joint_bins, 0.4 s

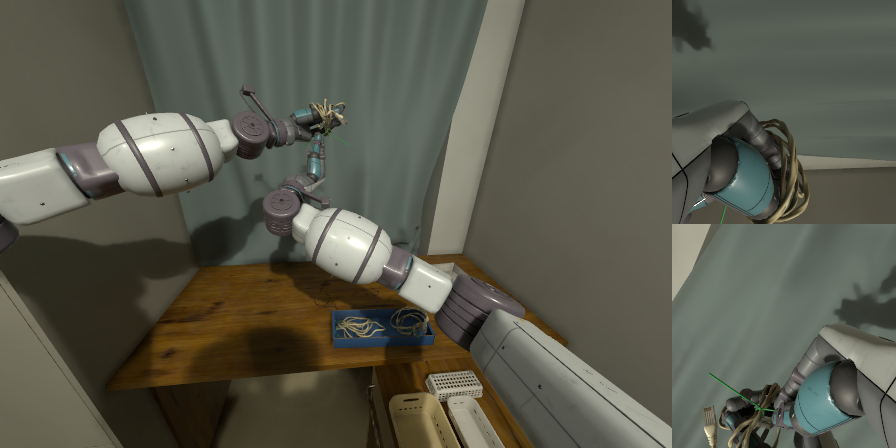R joints 91 10 -66 89 137 78 77, 851 50 740, 41 -15 90, 89 -18 -43, 0, tips 21 52 154, 25 66 155, 9 55 84. L joints 122 40 -90 86 135 -7 84, 878 2 813, 9 -93 35, -95 3 32, 0, tips 20 -54 152, 30 -65 154, 6 -64 154. Torso joints 520. Base. Head 0 23. Camera 179 0 770, 92 0 -39, 0 -100 0

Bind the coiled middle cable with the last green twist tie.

123 125 135 132 124 137 144 0 128 128 128 128 128 128 128 129 125 128 128 128 128 128 128 128 0 128 128 128 128 128 128 128 128 128 128 128 128 128 128 128
